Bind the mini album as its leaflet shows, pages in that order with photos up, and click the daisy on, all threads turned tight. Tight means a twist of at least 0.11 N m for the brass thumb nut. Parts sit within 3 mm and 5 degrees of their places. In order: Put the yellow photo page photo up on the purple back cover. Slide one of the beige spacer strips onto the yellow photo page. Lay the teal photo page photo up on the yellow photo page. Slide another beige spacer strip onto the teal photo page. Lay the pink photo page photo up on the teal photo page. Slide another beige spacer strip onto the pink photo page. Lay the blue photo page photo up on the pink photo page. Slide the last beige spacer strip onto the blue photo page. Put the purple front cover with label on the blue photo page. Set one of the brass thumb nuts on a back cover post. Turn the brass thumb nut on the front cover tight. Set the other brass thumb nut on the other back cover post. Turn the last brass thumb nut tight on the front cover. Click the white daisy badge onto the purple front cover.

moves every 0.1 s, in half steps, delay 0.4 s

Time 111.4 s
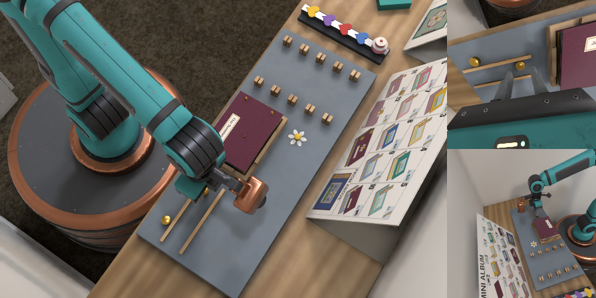C568 R478769333500600500555500583036

R497524501
hold
R497502501
R497498501498500499464
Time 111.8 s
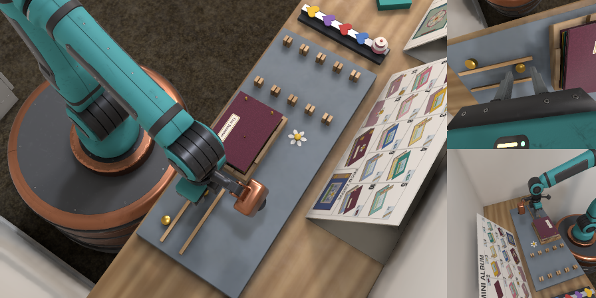C568 R478774333500600500555500583036

hold
hold
R499498502500500500500
hold
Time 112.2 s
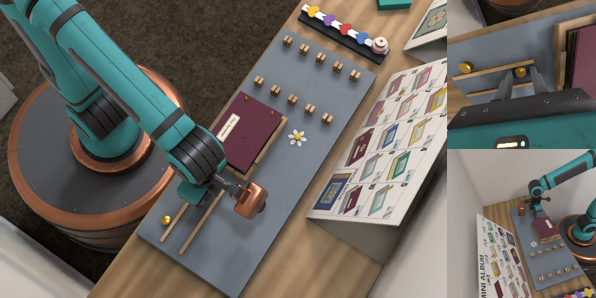C568 R478777333500600500555500583036

hold
R498468499500492500500
R499440502500484500500
R501414509500470500500
R508412521500462500500
